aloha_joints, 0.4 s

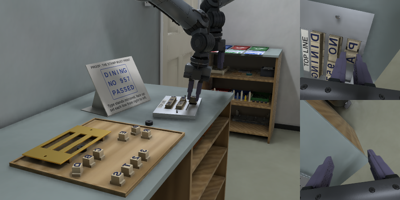R joints 33 70 -72 127 -69 -35 -7, 249 -309 113, 0 0 -100, -59 -81 0, 74. L joints 67 -2 -124 102 -66 -36 -64, 244 -8 47, 13 2 -99, -97 -19 -14, 20. Torso joints 578. Base. Camera -116 1145 382, 41 -87 -28, -91 -42 -1
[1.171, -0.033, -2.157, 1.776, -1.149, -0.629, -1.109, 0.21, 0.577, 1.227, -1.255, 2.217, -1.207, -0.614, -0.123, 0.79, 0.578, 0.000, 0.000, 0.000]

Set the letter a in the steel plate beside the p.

[1.160, -0.028, -2.155, 1.751, -1.126, -0.597, -1.146, 0.11, 0.576, 1.227, -1.255, 2.218, -1.206, -0.615, -0.122, 0.79, 0.578, 0.000, 0.000, 0.000]
